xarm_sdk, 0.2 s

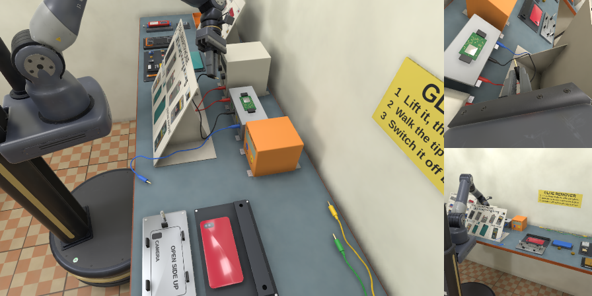R 512 -130 168, -33 -68 -65, -73 -26 64, 10. Base. Camera 213 -793 602, 30 60 -74, 89 -45 0
arm.set_servo_cartesian([511.7, -129.9, 167.6, 135.8, -24.0, -48.6])
arm.set_gripper_position(77)
base.move(0.0, 0.0, 0.0)

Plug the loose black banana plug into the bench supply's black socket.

arm.set_servo_cartesian([519.8, -78.5, 162.5, 130.9, -20.7, -42.7])
arm.set_gripper_position(0)
base.move(-0.1, -0.2, 0.0)
